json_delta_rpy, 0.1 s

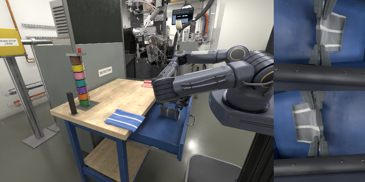R 455 -35 775, -14 -32 -94, 0 95 -32, 3. L 372 -36 775, 35 -30 -89, 0 -95 32, 4. Base. Camera 255 798 1247, 42 -83 -37, -90 -44 -3

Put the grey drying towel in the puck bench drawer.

{"right": {"position": {"x": -0.2, "y": 8.9, "z": -5.3}, "rotation": {"roll": -0.4, "pitch": 0.0, "yaw": 0.0}, "grip": 0.04}, "left": {"position": {"x": 0.1, "y": 9.3, "z": -5.2}, "rotation": {"roll": -0.4, "pitch": -0.1, "yaw": 0.0}, "grip": 0.05}}
